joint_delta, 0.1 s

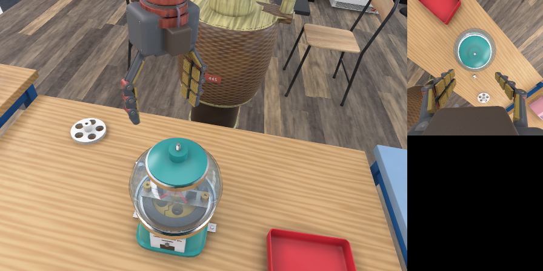R joints 0 21 23 76 0 59 -52, 682 -5 1077, 1 -1 -100, 79 -62 1, 103. Torso joints 260. Base. Camera 1051 135 1422, -68 -11 -73, -26 96 9

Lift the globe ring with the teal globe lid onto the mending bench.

R474544487455505514588529 B500500500
